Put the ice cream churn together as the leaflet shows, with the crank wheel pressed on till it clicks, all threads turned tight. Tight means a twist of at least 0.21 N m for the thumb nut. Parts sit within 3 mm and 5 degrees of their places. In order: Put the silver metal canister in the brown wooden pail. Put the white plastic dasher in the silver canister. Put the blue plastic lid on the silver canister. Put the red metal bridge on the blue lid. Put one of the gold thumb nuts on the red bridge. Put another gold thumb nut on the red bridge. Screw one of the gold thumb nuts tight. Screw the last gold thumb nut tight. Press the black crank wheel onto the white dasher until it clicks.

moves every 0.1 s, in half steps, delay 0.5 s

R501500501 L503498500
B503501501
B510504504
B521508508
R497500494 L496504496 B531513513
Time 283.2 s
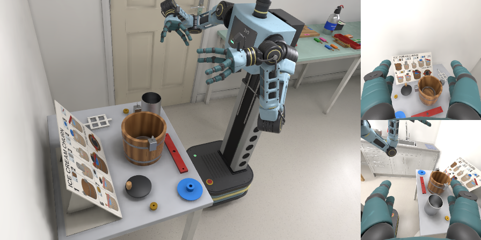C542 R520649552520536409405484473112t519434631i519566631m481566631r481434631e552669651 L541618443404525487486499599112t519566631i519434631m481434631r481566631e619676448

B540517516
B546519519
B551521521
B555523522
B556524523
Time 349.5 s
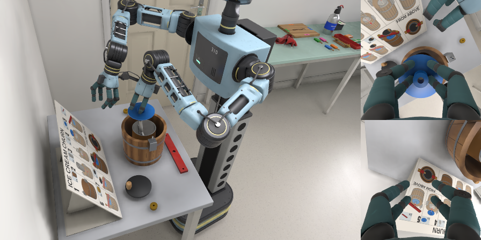C542 R447687469473593475577505437042t518471631i519529631m481529631r481471631e464625559 L485675453472596504515500599023t519519631i519481631m481479631r481521631e549649399

hold
Lm500516495
Lr500484495
L503498498m500516494
Lr500484494
Lm500517494
hold
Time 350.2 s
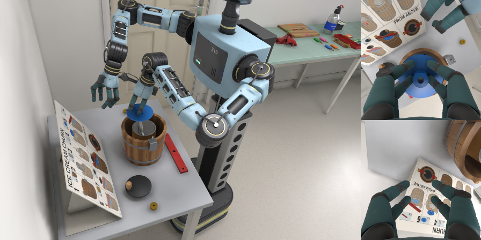C542 R448687469473593475577505437042t518471631i519529631m481529631r481471631e464625559 L484677454472596504514500599023t519519631i519481631m481479631r481521631e549650400

Lr500483494
Lm500517494
hold
L503500500m500518494
L504506499
L506512501r500482494
L507520500
L507524500m500518493r500482493
L506528501m500519493
L506526501
L507524503r500481493
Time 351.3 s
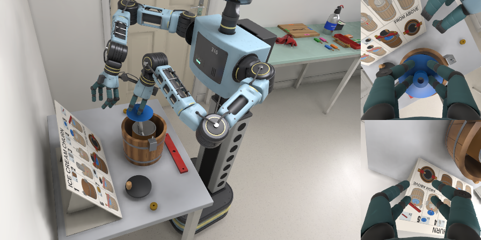C542 R448687469473593475577505437042t518471631i519529631m481529631r481471631e464625559 L484678454472596504514500599023t519519631i519481631m481479631r481521631e549651400

L513518505
L520514508
L523514508m500520493
L523520508
L517534507
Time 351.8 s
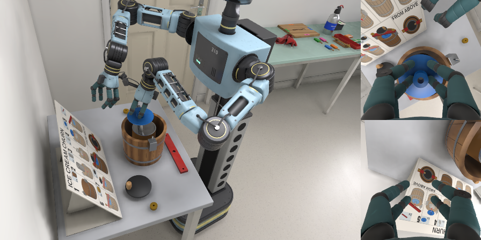C542 R448686469473593475577505437042t518471631i519529631m481529631r481471631e464625559 L485683454472596504514500599023t519519631i519481631m481479631r481521631e551653399

L512552504m500520492r500480493
L507558503
L504556502m500521492
L503544500
L503530500r500480492e508506497
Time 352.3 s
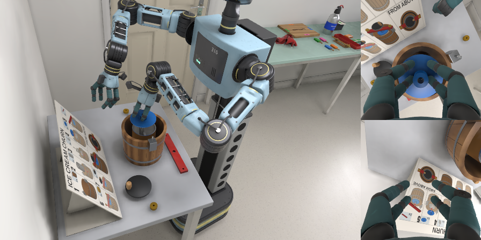C542 R448686469473593475577505437042t518471631i519529631m481529631r481471631e464625559 L488687455472596504514500599023t519519631i519481631m481479631r481521631e553655399

L503516500500500503500r500479492
hold
Lm500522492
L502502499
Lr500479492
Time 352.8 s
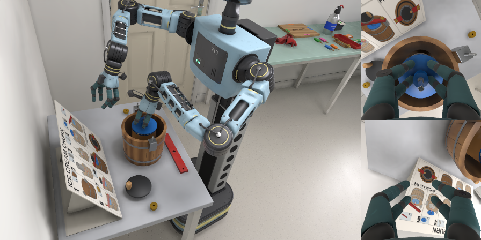C542 R448687469473593475577505437042t518471631i519529631m481529631r481471631e464625559 L489697456472596504514500599023t519519631i519481631m481479631r481521631e556660399

hold
Lt500506500i500494500m500516493r500484493
Lt500518500i500482500m500503496r500497497
Lt500519500i500481500m500498497r500503498
Lm500494499r500506499
Lm500492500r500509500
Lm500488501r500510500
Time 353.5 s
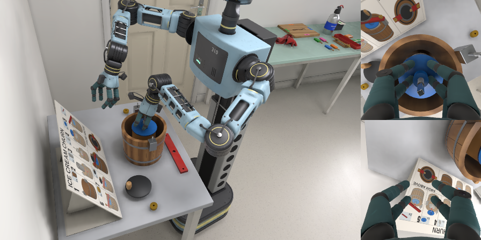C542 R448686469473593475577505437042t518471631i519529631m481529631r481471631e464625559 L489699456471596504514500599023t519520631i519481631m481480631r481521631e556660399

Lm500487502r500512501
Li500499500m500489502r500510501
Lm500493501
Lm500495500
Lm500496500
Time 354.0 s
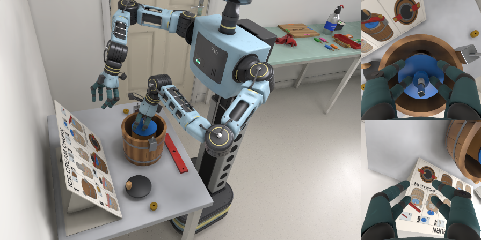C542 R448687469473593475577505437042t518471631i519529631m481529631r481471631e464625559 L489700456471596504514500599061t519539631i519462631m481473629r481528630e557660399

hold
Lm500499500r500501500
hold
L503498500m500501500
L503488500
L503474500500502500500
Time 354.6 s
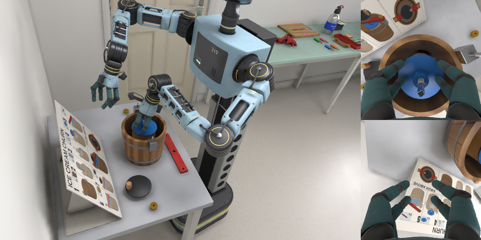C542 R448687469473593475577505437042t518471631i519529631m481529631r481471631e464625559 L489700456471596504514500599062t519539631i519461631m481460631r481539631e557660399

L507452500499504498500
L515438497498508497500
L533436491494520495500
L555446484489534491500
L582466477485554486500
L604486471482568481500
L622502465482582478500
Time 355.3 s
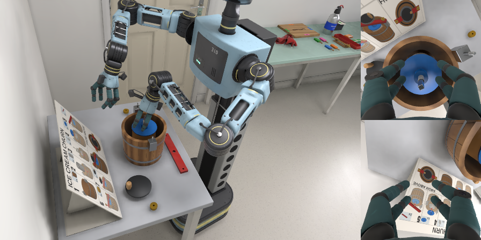C542 R448687469473593475577505437042t518471631i519529631m481529631r481471631e464625559 L489695456471596504516500599062t519539631i519461631m481460631r481539631e556659398

L631514464481588477500e571478455
L627528465486586476500
L616542467488578476500
L596560474492564479500
L577578480495550482500
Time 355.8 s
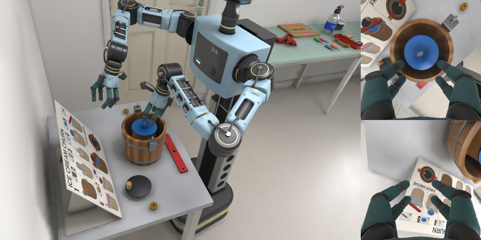C542 R448687469473593475577505437042t518471631i519529631m481529631r481471631e464625559 L503687452480598503547507588062t519539631i519461631m481460631r481539631e559654393

L552594488496534488500
L533602494498520494500
L518602497
L509594499
L504578499500502500500
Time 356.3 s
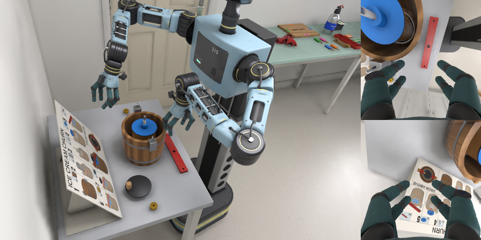C542 R448686469473593475577505437042t518471631i519529631m481529631r481471631e464625559 L527694445496600501587503549062t519539631i519461631m481460631r481539631e575651385

L503560500
L503542500
L503526500
hold
hold
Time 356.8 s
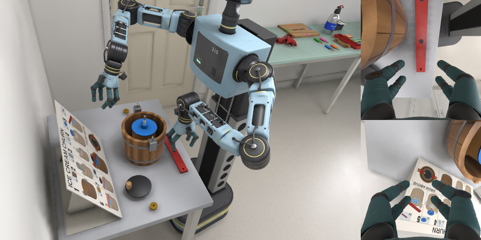C542 R448686469473593475577505437042t518471631i519529631m481529631r481471631e464625559 L533715443500600500592500539062t519539631i519461631m481460631r481539631e583657386

L501500502
hold
hold
hold
hold
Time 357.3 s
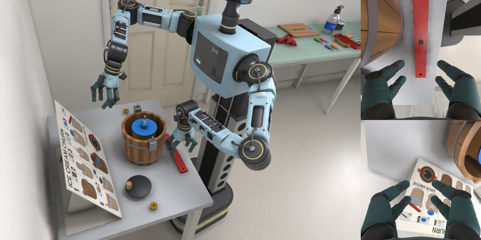C542 R448686469473593475577505437042t518471631i519529631m481529631r481471631e464625559 L533722443500600500593500538062t519539631i519461631m481460631r481539631e584660387

L501500502
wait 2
L501510502t500495500i500505500m500505500r500495500
L501522502e494502502
L502540503t500495500i500505500m500505500r500495500
L500554503t500499500i500501500m500501500r500499500
L500558503t500488498i500518497m500519497r500481497
L501556502t500498500i500503500m500503500r500497500
L501548502t500485497i500522495m500522495r500478495
L501542502t500504501i500494501m500494501r500506501
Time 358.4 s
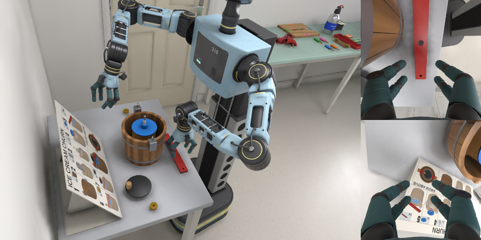C542 R448687469473593475577505437042t518471631i519529631m481529631r481471631e464625559 L533725443500600500592500538055t519535631i519464631m481464631r481536631e584660388

L503532500
L503522500t500508501
L503512500
hold
hold
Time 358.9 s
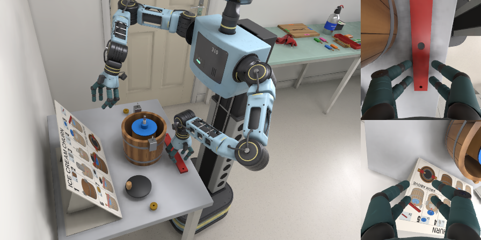C542 R448686469473593475577505437042t518471631i519529631m481529631r481471631e464625559 L532736444500600500592500538030t519525630i519478629m481478629r481521629e583664390

Lt500494500i500505500m500505500r500495500
Lt500490500r500490500
Lt500495500r500495500
Lt500495500i500505500m500505500r500495500
Lt500496500i500505500m500505500r500496500
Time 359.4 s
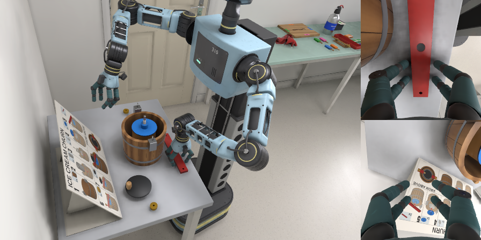C542 R448686469473593475577505437042t518471631i519529631m481529631r481471631e464625559 L532740444500600500592500538047t519532631i519469631m481469631r481531631e584666390

Li500505500m500505500
Lt500499500i500502500m500502500r500499500
Lt500483494i500527490m500527490r500474490
Lt500469484i500546472m500546472r500455472
Lt500464478i500552462m500551462r500450462
Lt500467482i500548467m500548467r500453467
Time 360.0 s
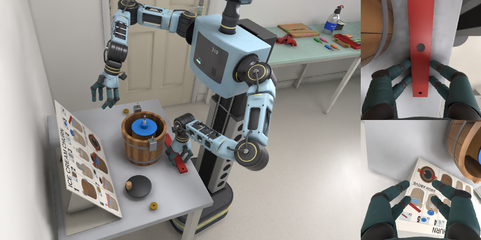C542 R448686469473593475577505437042t518471631i519529631m481529631r481471631e464625559 L532740444500600500593500538034t519524631i519474631m481474631r481524631e584665390

Lt500469484i500547469m500547469r500455469
Lt500470484m500546470r500456470
hold
hold
hold
L503498500m500547469r500455469
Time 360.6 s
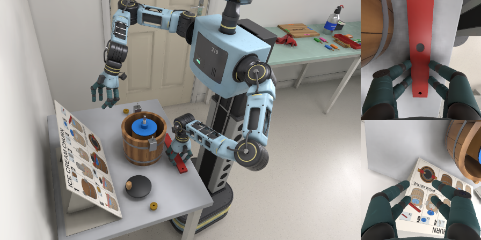C542 R448686469473593475577505437042t518471631i519529631m481529631r481471631e464625559 L532740444500600500593500538029t519521630i519476631m481476631r481521630e584666390

L503488500
L501472502
L501440502
L501412502
L501386502e492460479
L501370502
L501360502
L501358502
L496364501
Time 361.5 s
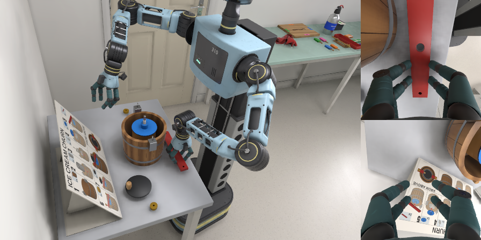C542 R448686469473593475577505437042t518471631i519529631m481529631r481471631e464625559 L532734444500600500592500538029t519521630i519476631m481476631r481521630e584664390

L487372499
L470386502
L452400502e438450502
L428418502e427444507
L410436500e425436511
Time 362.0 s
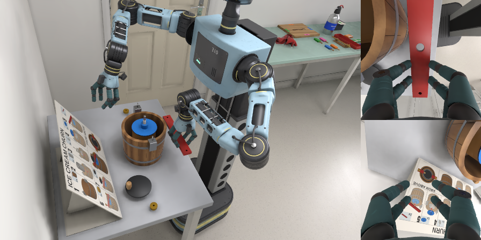C542 R448686469473593475577505437042t518471631i519529631m481529631r481471631e464625559 L532707444500600500592500538029t519521630i519476631m481476631r481521630e582656386

L395454500500502500500e423444520
L390468499e428458526
L398482501
L412492500
L435500502
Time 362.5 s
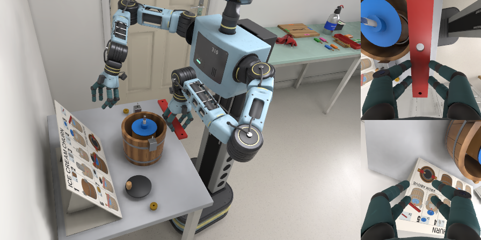C542 R448686469473593475577505437042t518471631i519529631m481529631r481471631e464625559 L523686443500600500592500538029t519521630i519476631m481476631r481521630e571647385

L456506499
L476510500
L490510500
R503498500 L497506500501502502500
hold
